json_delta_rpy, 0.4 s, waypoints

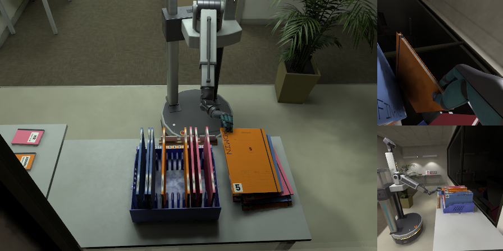R 747 -70 159, 95 -10 -30, 31 49 82, 4, tips 20 40 122, 23 62 123, 4 56 120, -12 58 119, -27 76 107. Base. Camera 1650 -549 1359, -62 18 -76, 24 97 3

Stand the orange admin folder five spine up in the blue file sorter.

{"arm": {"position": {"x": 2.5, "y": 27.3, "z": 44.0}, "rotation": {"roll": -14.7, "pitch": 1.9, "yaw": 21.2}, "grip": 0.00, "thumb": {"thumb_x": -2.2, "thumb_y": 20.0, "thumb_z": -9.6}, "index": {"index_x": -1.2, "index_y": -12.7, "index_z": -3.3}, "middle": {"middle_x": 0.9, "middle_y": -4.6, "middle_z": -1.7}, "ring": {"ring_x": 0.0, "ring_y": 0.1, "ring_z": -0.2}, "little": {"little_x": 0.3, "little_y": -0.5, "little_z": 0.1}}}
